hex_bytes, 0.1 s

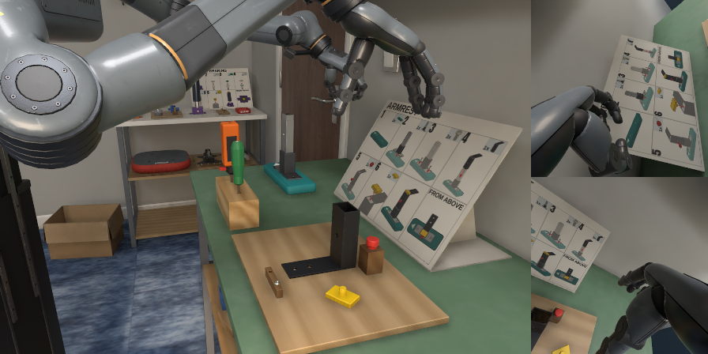R 161 78 538, 0 100 0, 100 0 4, 96, tips 17 -13 122, 29 106 124, 6 107 125, -18 107 121. L 215 127 1005, 25 96 16, -81 11 58, 13, tips 18 -26 108, 26 -66 109, 6 -44 75, -13 -40 66. Camera 400, 0 32 95, 100 1 0

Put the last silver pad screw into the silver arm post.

80080080080080080000080080080080080080080080080080080080097874970F8507D08F2DDB800800800800800800800800800800800800
